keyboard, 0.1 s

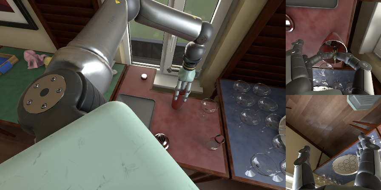R 624 403 -271, 0 100 0, -62 0 79, 126, tips 0 -75 145, 23 74 147, 0 74 147, -23 74 147. L 208 559 468, -1 100 0, 25 1 97, 8, tips 0 16 129, 23 -82 143, 0 -9 130, -23 -82 143. Base. Head 52 53. Camera 1485, 0 80 60, 100 0 0

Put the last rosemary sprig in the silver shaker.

L> r2 z2 thumb 0 1 0 middle 0 -1 0
